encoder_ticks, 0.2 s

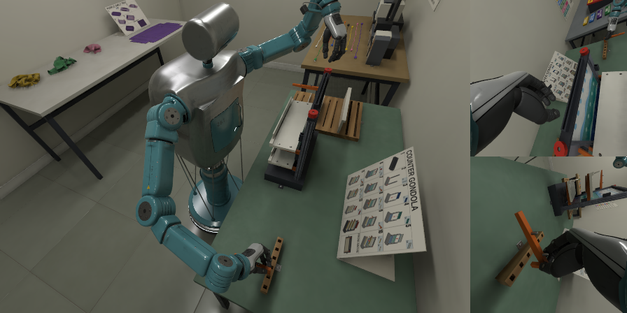R joints 38 49 -19 72 95 -75 -117, 552 -375 830, 53 9 -85, -17 99 0, 5, tips 15 38 124, 24 57 126, 7 57 125. L joints 106 62 -42 105 98 -105 17, 431 306 1232, 0 0 -100, -87 50 0, 18, tips 15 -30 125, 24 -63 125, 6 -64 125. Torso joints 269. Base. Camera 618 -576 1600, -41 53 -74, 83 56 -5
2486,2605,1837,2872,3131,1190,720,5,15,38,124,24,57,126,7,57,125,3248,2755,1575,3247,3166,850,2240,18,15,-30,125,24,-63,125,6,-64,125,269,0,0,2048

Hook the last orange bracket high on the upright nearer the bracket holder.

2462,2630,1827,2969,3147,1220,795,0,17,55,118,22,46,122,6,49,121,3240,2785,1585,3215,3171,844,2183,18,15,-30,124,24,-64,125,6,-64,125,268,0,0,2048
